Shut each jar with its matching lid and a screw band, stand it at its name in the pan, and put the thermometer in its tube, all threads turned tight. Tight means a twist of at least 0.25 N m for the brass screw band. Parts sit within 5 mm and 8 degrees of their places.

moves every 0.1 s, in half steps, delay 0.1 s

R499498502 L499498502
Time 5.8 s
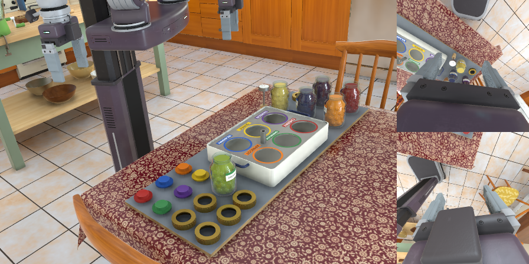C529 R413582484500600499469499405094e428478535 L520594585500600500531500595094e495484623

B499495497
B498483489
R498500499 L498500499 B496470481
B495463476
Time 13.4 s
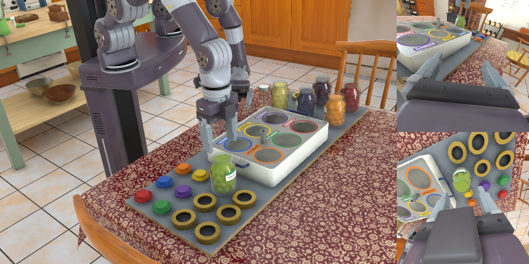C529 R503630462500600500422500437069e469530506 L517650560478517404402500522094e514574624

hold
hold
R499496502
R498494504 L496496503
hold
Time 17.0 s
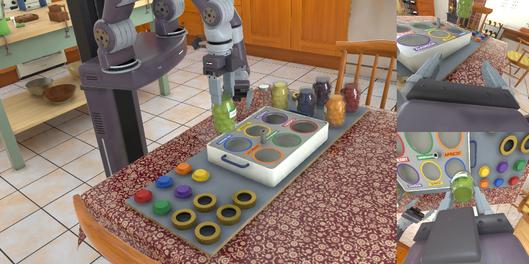C529 R509615498500600499441499419052e466511530 L517650560478517404402500522094e514573624

R514516609500468500500
R514518609500468500500
R514518609502466501500
R512518608502466501500
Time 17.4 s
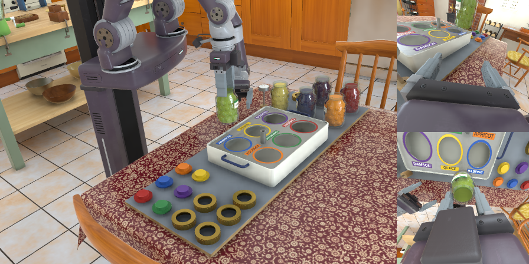C529 R512619521500600499461499408052e468509540 L517650560478517404402500522094e514573624

R512522604501466498500
R512530595501468498500
R510542580502472501500
R507550563502478501500
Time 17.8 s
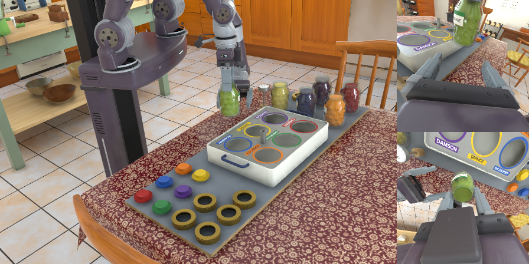C529 R515625543501600499484499401052e473511550 L517650560478517404402500522094e514573624

R503550539500486500500
R500542518
R497526505
R499510502
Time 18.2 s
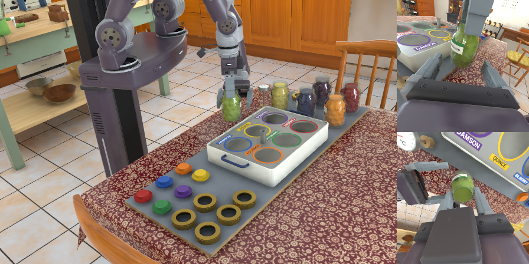C529 R517637552500600499494499400052e482518554 L517650560478517404402500522094e514573624

hold
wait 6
R498496499
hold
hold
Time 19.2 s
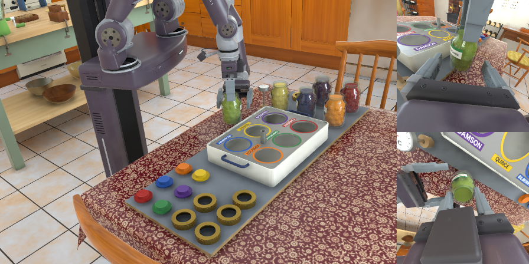C529 R517638552500600499494499400052e482519554 L517650560478517404402500522094e514573624

R498496499
hold
L497498496500500500497
R497496501 L494500481501502498500
L491502464501504498496
L489502455
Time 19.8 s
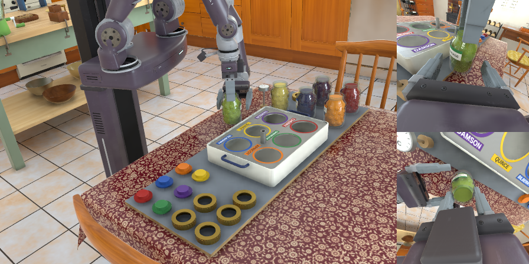C529 R517638552500600499494499400052e482519554 L517650557477517404403500523087e513574623

L488500452500498500497
L490500455500496500500
L492500465
L495500478500498500500
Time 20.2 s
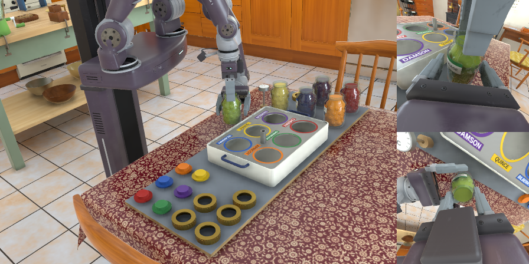C529 R517638552500600499494499400052e482519554 L515651547478517404403500522084e511575616

hold
L498498499
hold
L497498501500500500474
hold
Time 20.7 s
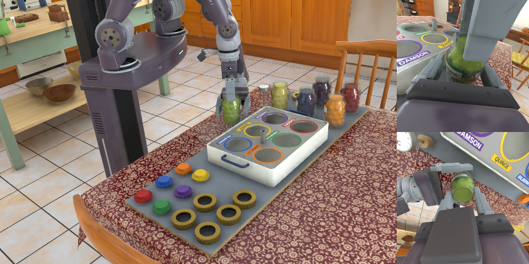C529 R517638552500600499494499400052e482519554 L514651545478517404402500522084e510575614

hold
hold
R497498501500500500516
hold
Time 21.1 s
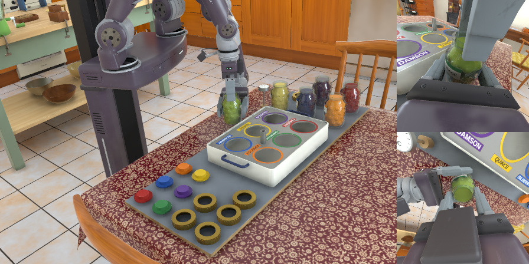C529 R517638552500600499495499400052e482519554 L514651545478518404402500522071e510575614

hold
hold
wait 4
L498494499
hold
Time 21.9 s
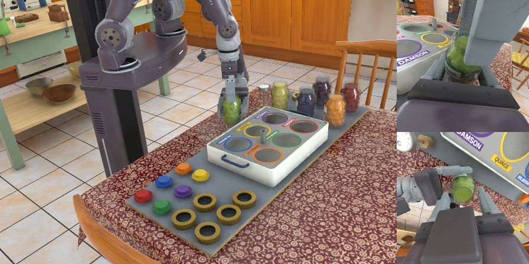C529 R517638552500600499495499400068e482519554 L514651545478518404402500522071e510575614

hold
hold
R496472498502500501500
R492450489502504501500
R476458462502514501500
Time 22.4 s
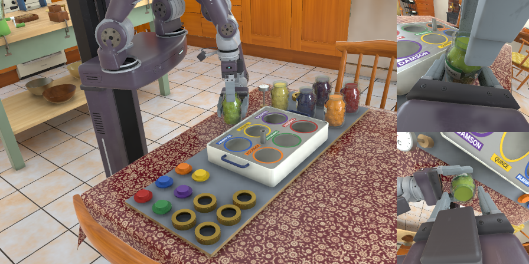C529 R517636552500600500495500400068e481518554 L514651545478518404402500522071e510575614

R462482433500524500497
R454502416500532500500
R452512410499534502500 L500498500
R451516408497536501500
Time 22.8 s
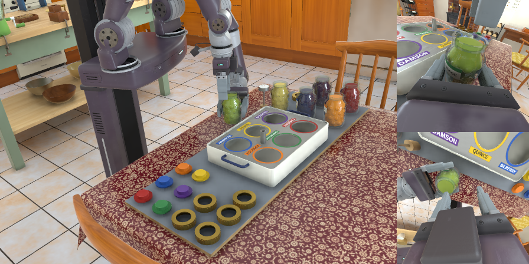C529 R510631539500600501479501402065e474513547 L514651545478518404402500522071e510575614

R450520407497536501497
R450520407497538501500
R450520407497538501500
R450520407497538501500
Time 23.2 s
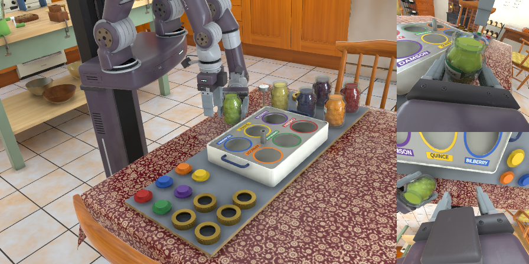C529 R500635519500600501454501411062e471515534 L514651545478518404402500522071e510575614

R450520407497536501497
R450520407497536501500
R452518406497536501500
R452518406497534501500
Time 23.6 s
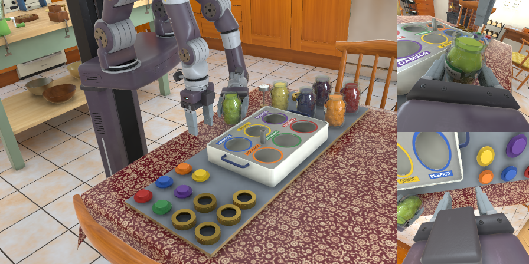C529 R490639499500600501432501427059e467519520 L514651545478518404402500522071e510575614

R450520407497532501497
R450520407497530501500
R450520405497528501500
R450518405497526501500
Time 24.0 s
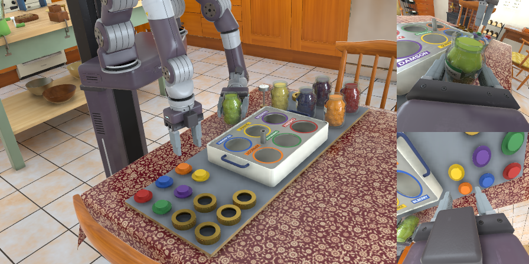C529 R479644479500600501417501445056e461525507 L514651545478518404402500522071e510575614

R451518408499526502497
R451518408499524502500
R454518411497522501500
R462514428497516501500
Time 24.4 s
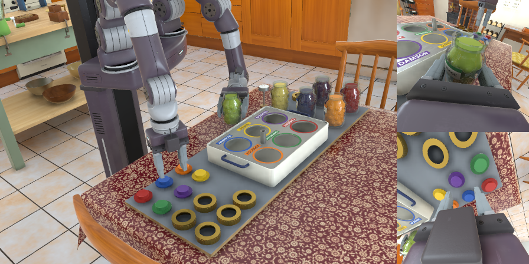C529 R469648459500600502408500461053e454533496 L514651545479518404402500522071e510575614

R472510448498510499500
R484504470498506499500
R492502489497504501500
hold
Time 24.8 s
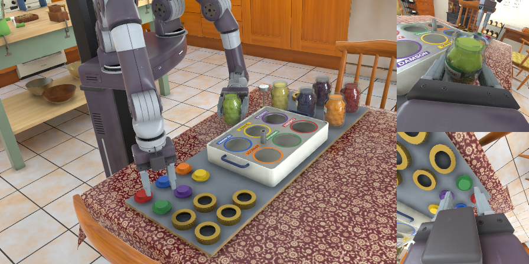C529 R463651447500600501405501469053e449539490 L514651545478518404402500522071e510575614

R499498502
hold
hold
hold
hold
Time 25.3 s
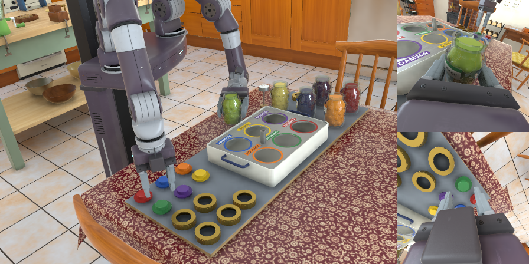C529 R463651447500600500405500470053e449540490 L514651545478518404402500522071e510575614

R500496504
hold
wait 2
R496526503
R496552503
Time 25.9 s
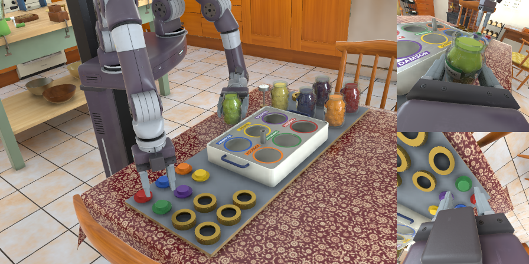C529 R463651447500600500405500470053e449539490 L514651545478518404402500522071e510575614

R496554503
R499540502
R498522504
R498508504
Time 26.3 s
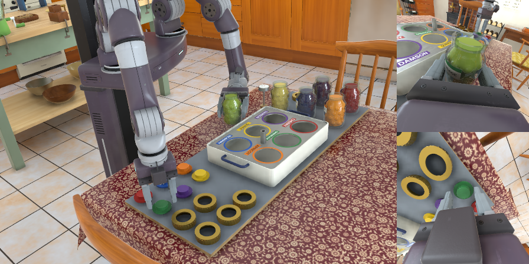C529 R463661447500600501405500470053e450547487 L514651545478518404402500522071e510575614

hold
hold
R499496502498500499467
hold
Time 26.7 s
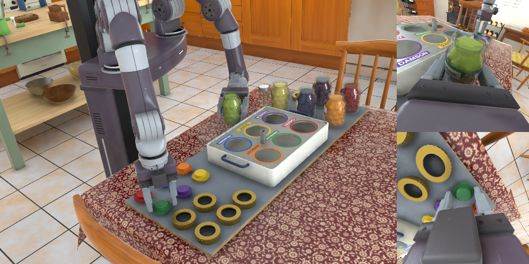C529 R462663447500600500405500470053e450548486 L514651545478518404402500522071e510575614

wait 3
R499498502
hold
hold
R505472513500496500500
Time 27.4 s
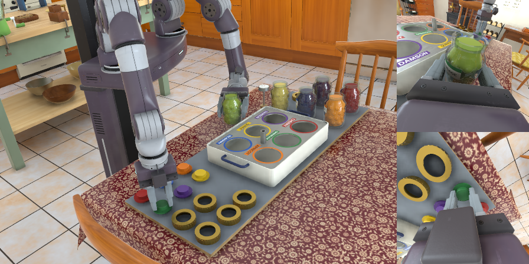C529 R462663447500600500405500470031e450548487 L514651545478518404402500522071e510575614

R514450531500490500500
R527446560500480500500
R540452584501470498500
R545458595503464499500
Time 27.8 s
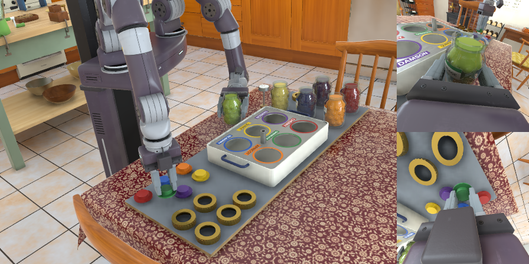C529 R467654455500600499408500460031e452540491 L514651545478518404402500522071e510575614

R549462601502462501500
R550464604502460501500
R550464604503456499500
R550464604503454499500
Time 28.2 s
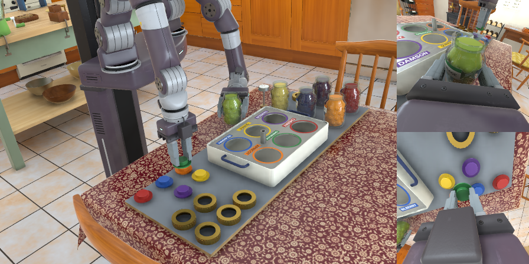C529 R479646479500600499426499433031e461526507 L514651545478518404402500522071e510575614

R548464603503454499500
R548464603503452499500
R550464602503450499500
R550464602502448501500
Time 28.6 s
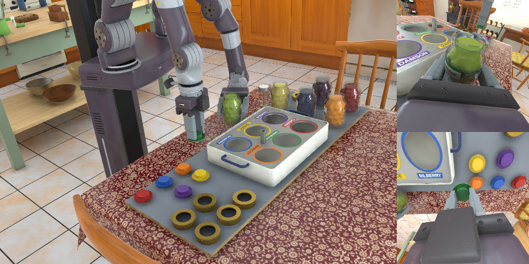C529 R488639497500600499450500414031e465520518 L514651545478518404402500522071e510575614

R550464602500446500500
R550464602501446498500
R550466604503446499500
R550468604503446499500
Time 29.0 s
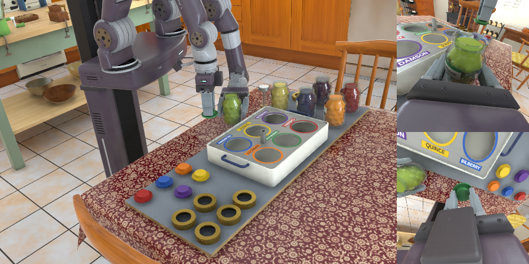C529 R499632518500600499486499401031e468514534 L514651545478518404402500522071e510575614

R550472604503448499500
R552478603503452499500
R551482600502456501500
R541488584502466501500
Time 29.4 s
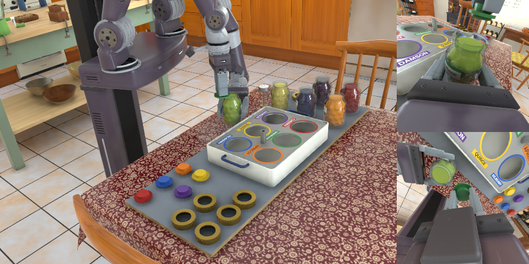C529 R510627540500600499522499403031e470511547 L514651545478518404402500522071e510575614

R531494564503476499500
R517498537503486499500
R507498517
hold
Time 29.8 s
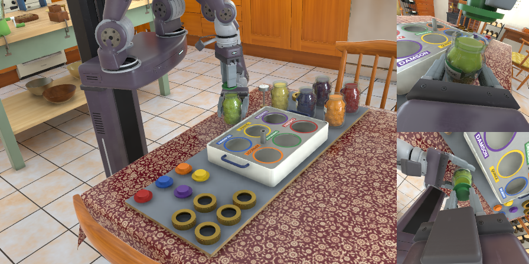C529 R516626551500600500537500407031e473512554 L514651545478518404402500522071e510575614

hold
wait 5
R498500499
hold
hold
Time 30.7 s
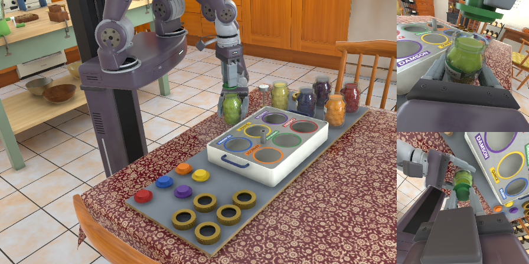C529 R517626551500600500537500407031e474512554 L514651545478518404402500522071e510575614

R497498501
hold
R497500501
R499514502
R499530502
R499532502
R499522502
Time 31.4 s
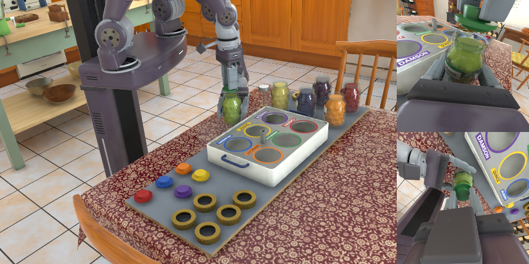C529 R517629552500600500537500407031e476514554 L514651545479518404402500522071e510575614

R497512501
R497504501501498498517
hold
R498498499500500500500
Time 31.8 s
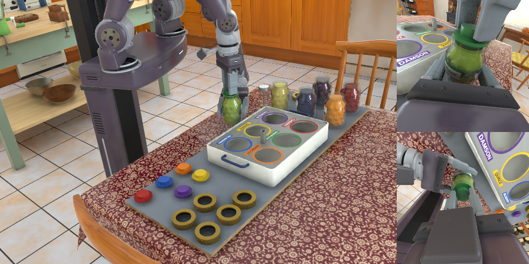C529 R517633552500600500538500407033e478516554 L514651545478518404402500522071e510575614

hold
R499498502
hold
hold
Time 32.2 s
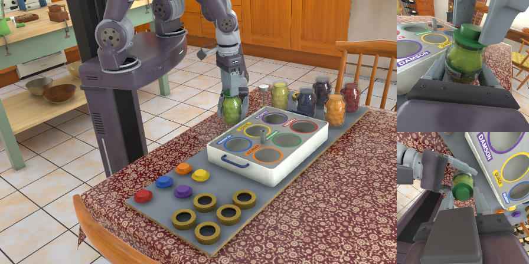C529 R517633552500600500538500407048e478516554 L514651545478518404402500522071e510575614

hold
R497472496
R495450487500498500503
R485462457500488500500
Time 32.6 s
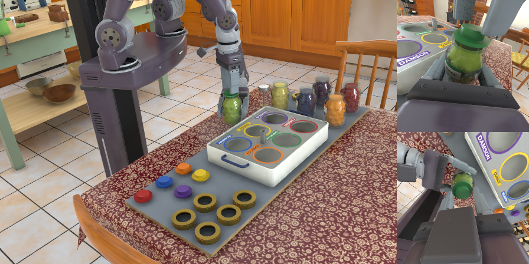C529 R517629551500600500538500407048e477515554 L514651545478518404402500522071e510575614

R477488424500480500504
R475508406500476500500
R474520398500474500500
R474526398498472499500
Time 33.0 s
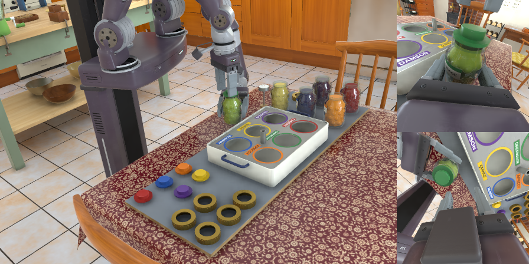C529 R512628535500600501551501414053e472513547 L514651545478518404402500522071e510575614

R474526398497472501505
R472528397497472501500
R472528397498470499503
R472528397498468499500
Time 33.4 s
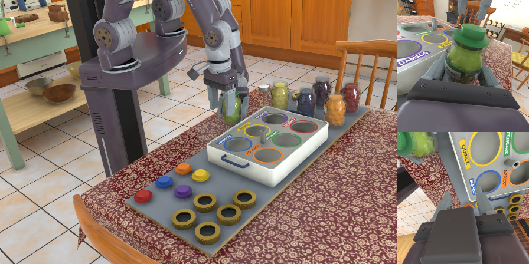C529 R507634513500600501567501426061e473517533 L514651545479518404402500522071e510575614

R474526398497468501500
R474526398497468501500
R474528398498466499505
R472528397498464499500
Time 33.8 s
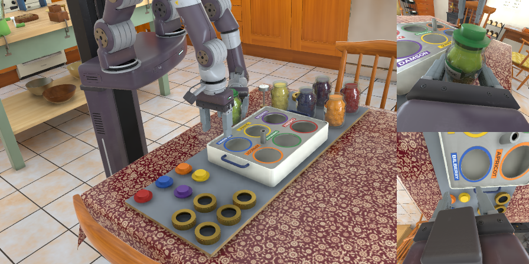C529 R502639491500600501583501444066e472523520 L514651545479518404402500522071e510575614

R473528396498462499500
R473528396498462499500
R474526398496460498505
R474526398496460500500
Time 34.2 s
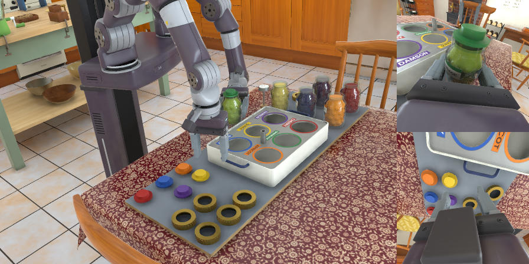C529 R496646469500600501595500469071e469533506 L514651545479518404402500522071e510575614

R476524404497460501500
R479522423498466499500
R485516444498474499500
R492506467498486499500
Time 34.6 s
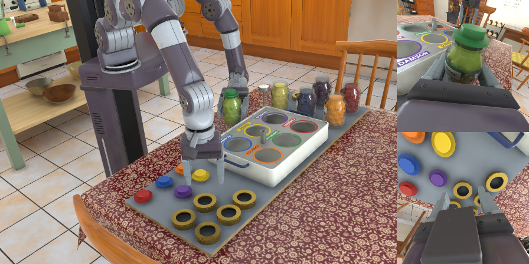C529 R491651449500600501600500497071e465546494 L514651545478518404402500522071e510575614

R495500487497494501500
hold
R499498502498500499500
hold
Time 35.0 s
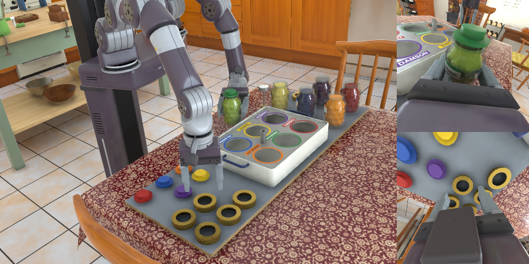C529 R490652447500600500600500500071e465547493 L514651545478518404402500522071e510575614

hold
R499498502
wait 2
R500496504
hold
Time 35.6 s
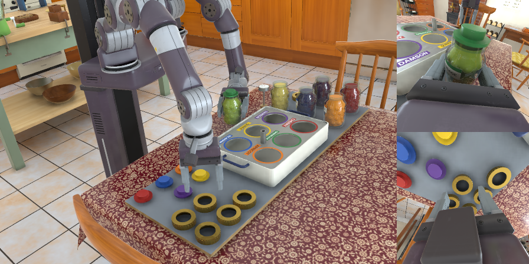C529 R491652447500600500600500499071e465547493 L514651545478518404402500522071e510575614

hold
hold
R498518504
R498538504
R496548503500498500500
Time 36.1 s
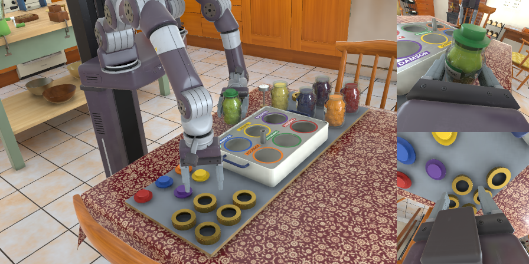C529 R491654448500600500600500499071e465550492 L514651545478518404402500522071e510575614

R497544501
R499534502
R498524504
R499512502
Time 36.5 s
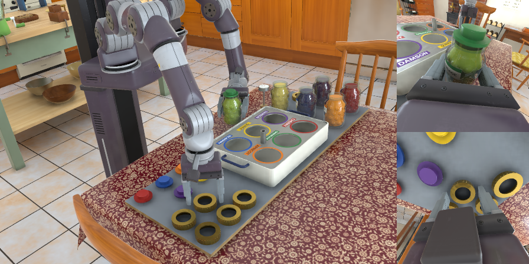C529 R490664448500600500600500500071e466556490 L514651545478518404402500522071e510575614

R499504502
hold
R498498504500500500476
hold
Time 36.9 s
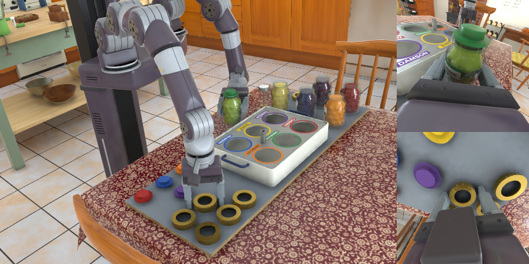C529 R490665448500600500600500500071e466557490 L514651545478518404402500522071e510575614

hold
hold
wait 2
R500468504
R501438512498498499500
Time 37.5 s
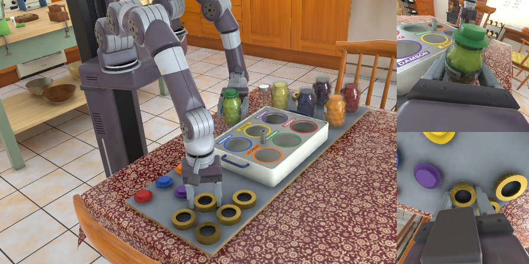C529 R490665448500600501600500500058e466557490 L514651545478518404402500522071e510575614

R508426539498492499500
R515432570500484500500
R520444592502476501500
R522454602502472501500
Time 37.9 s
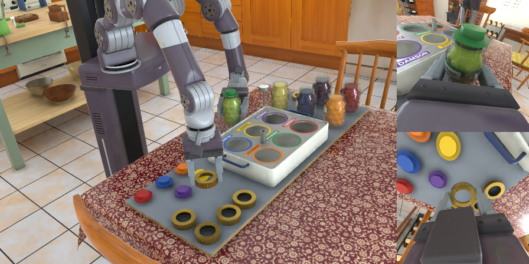C529 R493651457501600499600499508058e466543497 L514651545478518404402500522071e510575614

R524462607502470501500
R525466610502468501500
R526466612502466501500
R524464612502464501500
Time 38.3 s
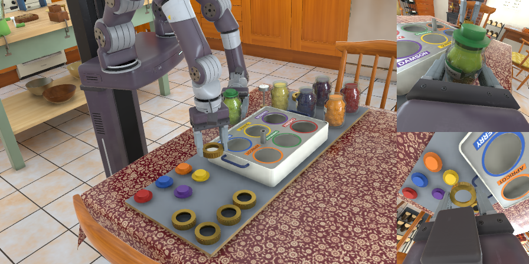C529 R498643479500600499595500530058e469530510 L514651545478518404402500522071e510575614

R523466613502462501500
R526466612503462499500
R526466612503460499500
R526466612502458501500
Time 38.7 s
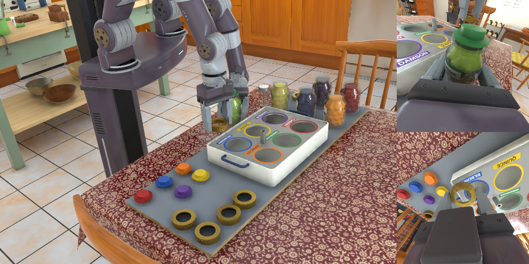C529 R504636503500600499584500555058e472521524 L514651545478518404402500522071e510575614

R525466610502456501500
R525466610502456501500
R526466611503454499500
R526470612504454500500
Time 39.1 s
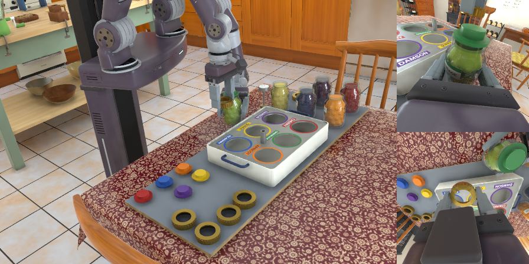C529 R510629526500600498562501578058e472515539 L514651545478518404402500522071e510575614

R526480612504454502500
R525494605502456501500
R519516576503468499500
R509532542503482499500
